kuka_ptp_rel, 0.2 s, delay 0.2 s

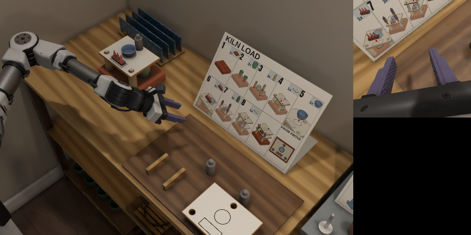R joints -24 92 91 123 -44 -57 115, 673 -387 143, 51 -62 -60, -77 -64 1, 52. Torso joints 618. Base. Camera -99 -782 1154, 57 30 -77, 45 -89 -1

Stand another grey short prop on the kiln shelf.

PTP_REL {A1 5.55, A2 -0.99, A3 0.99, A4 -2.10, A5 1.39, A6 0.29, A7 -0.14}
